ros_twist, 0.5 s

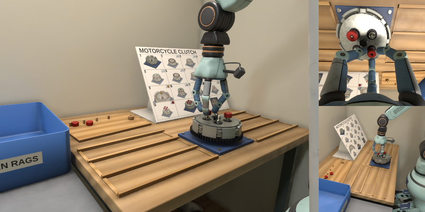R 300 47 95, 0 0 -100, 34 94 0, 27, tips 0 -22 146, 19 10 146, -18 11 147. Base. Camera -197 486 258, 85 -47 -24, -48 -88 4

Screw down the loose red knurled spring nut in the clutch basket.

twist: {linear: {x: 0.000, y: 0.000, z: -0.001}, angular: {x: -0.01, y: 0.00, z: 2.23}}
gripper: {position: 0.027}
thumb: {thumb_x: 0.000, thumb_y: 0.000, thumb_z: 0.000}
index: {index_x: 0.000, index_y: 0.000, index_z: 0.000}
middle: {middle_x: 0.000, middle_y: 0.000, middle_z: 0.000}
cmd_vel: {linear: {x: 0.000, y: 0.000}, angular: {z: 0.000}}
